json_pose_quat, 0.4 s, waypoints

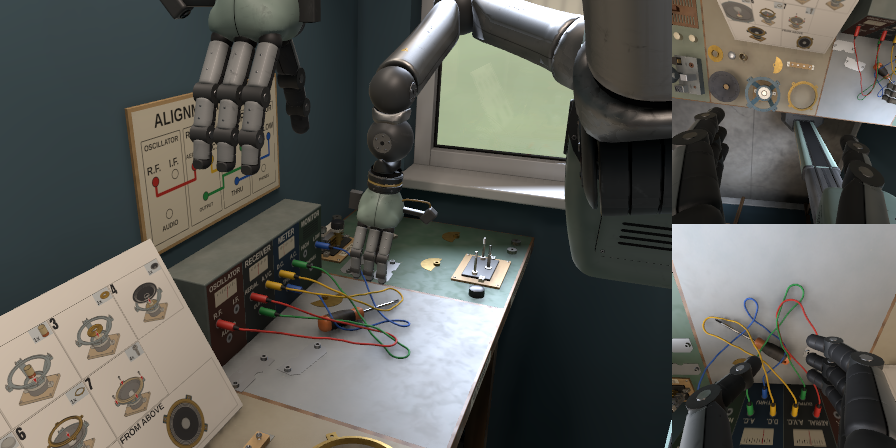R 432 -172 158, 9 0 -100, -6 100 -1, 51, tips 0 -35 145, 23 34 146, 0 33 147, -23 34 147. L 402 273 494, 0 0 -100, 0 -100 0, 126, tips 0 76 145, 23 -74 147, 0 -74 147, -23 -74 147. Base. Camera 139 767 622, 34 -87 -37, -93 -36 0
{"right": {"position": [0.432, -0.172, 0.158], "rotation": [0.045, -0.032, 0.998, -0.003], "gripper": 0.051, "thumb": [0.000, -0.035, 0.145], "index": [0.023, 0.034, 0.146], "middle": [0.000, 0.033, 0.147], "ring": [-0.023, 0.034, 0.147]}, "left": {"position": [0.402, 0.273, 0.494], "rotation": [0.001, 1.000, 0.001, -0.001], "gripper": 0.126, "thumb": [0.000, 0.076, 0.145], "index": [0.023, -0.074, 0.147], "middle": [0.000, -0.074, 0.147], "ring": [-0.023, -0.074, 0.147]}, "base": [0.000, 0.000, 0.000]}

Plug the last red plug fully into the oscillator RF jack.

{"right": {"position": [0.433, -0.234, 0.125], "rotation": [0.022, -0.242, 0.970, 0.003], "gripper": 0.033, "thumb": [0.000, -0.026, 0.145], "index": [0.023, 0.026, 0.146], "middle": [0.000, 0.025, 0.147], "ring": [-0.023, 0.026, 0.147]}, "left": {"position": [0.402, 0.272, 0.495], "rotation": [0.000, 1.000, 0.001, -0.001]}}
